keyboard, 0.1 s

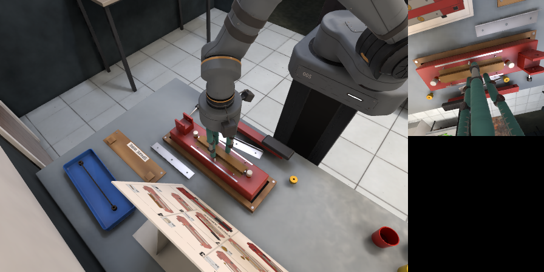R 27 585 390, 1 100 0, -97 1 22, 38. Base. Camera 665, -2 80 59, 100 3 0

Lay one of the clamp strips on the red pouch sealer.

> d4 r6 w7 q1
